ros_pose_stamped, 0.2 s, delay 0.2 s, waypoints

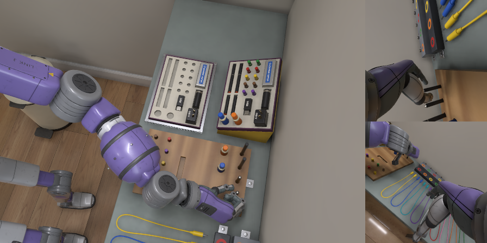R 362 -192 130, -10 0 -99, 99 0 -10, 96, tips 15 -12 123, 21 106 124, 4 106 125, -13 107 122. L 685 35 43, 61 54 -57, -66 75 0, 14, tips 15 -27 124, 16 -68 125, 6 -43 74, -10 -40 66. Base. Camera 572 -119 914, -4 37 -93, 100 7 -2
right_pose: {position: {x: 0.3616, y: -0.1922, z: 0.1295}, orientation: {x: -0.706, y: -0.706, z: 0.037, w: 0.035}}
right_gripper: {position: 0.0960}
right_thumb: {thumb_x: 0.0149, thumb_y: -0.0120, thumb_z: 0.1231}
right_index: {index_x: 0.0211, index_y: 0.1056, index_z: 0.1242}
right_middle: {middle_x: 0.0039, middle_y: 0.1063, middle_z: 0.1253}
right_ring: {ring_x: -0.0125, ring_y: 0.1067, ring_z: 0.1216}
left_pose: {position: {x: 0.6849, y: 0.0351, z: 0.0433}, orientation: {x: -0.313, y: 0.830, z: 0.164, w: 0.432}}
left_gripper: {position: 0.0140}
left_thumb: {thumb_x: 0.0148, thumb_y: -0.0265, thumb_z: 0.1239}
left_index: {index_x: 0.0157, index_y: -0.0677, index_z: 0.1250}
left_middle: {middle_x: 0.0061, middle_y: -0.0434, middle_z: 0.0738}
left_ring: {ring_x: -0.0098, ring_y: -0.0404, ring_z: 0.0658}
base: {forward: 0.0000, left: 0.0000, turn_left: 0.000}

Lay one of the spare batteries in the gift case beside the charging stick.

right_pose: {position: {x: 0.3614, y: -0.1920, z: 0.1297}, orientation: {x: -0.706, y: -0.706, z: 0.037, w: 0.035}}
left_pose: {position: {x: 0.6857, y: 0.0377, z: 0.0412}, orientation: {x: -0.314, y: 0.831, z: 0.163, w: 0.430}}
left_gripper: {position: 0.0106}
left_thumb: {thumb_x: 0.0148, thumb_y: -0.0305, thumb_z: 0.1239}
left_index: {index_x: 0.0147, index_y: -0.0647, index_z: 0.1249}
left_middle: {middle_x: 0.0059, middle_y: -0.0437, middle_z: 0.0732}
left_ring: {ring_x: -0.0099, ring_y: -0.0404, ring_z: 0.0654}
base: {forward: -0.0007, left: -0.0002, turn_left: 0.000}
